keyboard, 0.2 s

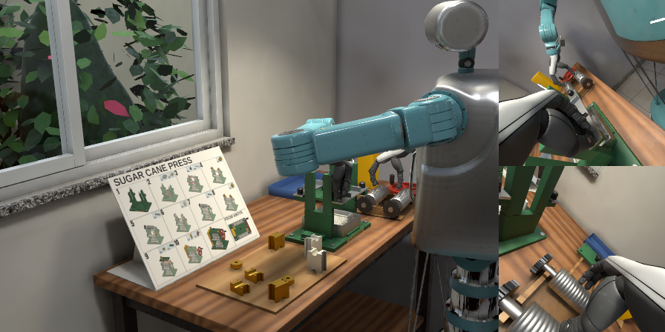R 445 554 1798, 1 100 -1, -85 1 53, 66, tips 15 6 124, 21 87 125, 4 88 125. L 242 490 1508, -4 100 3, -59 0 -81, 9, tips 15 -35 124, 21 -59 126, 4 -60 125. Base. Camera 647, -1 26 97, 100 2 0

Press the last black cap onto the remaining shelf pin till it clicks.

R> x1 L> f6 x9
